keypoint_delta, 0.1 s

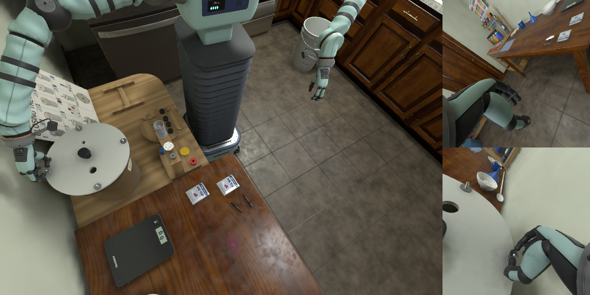R -509 641 208, 0 100 0, -3 0 -100, 9, tips 15 23 91, 15 53 92, 5 37 57. L 443 645 589, 0 100 0, -12 0 99, 32, tips 13 -17 104, 17 -61 105, 3 -62 105. Base. Camera 868, 7 90 44, 100 -7 0

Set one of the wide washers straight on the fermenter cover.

R500503500499500496500500505t500502498i500496498m500500500 L500500500500500505501500496t500500499i500500500m500500500 B500500500
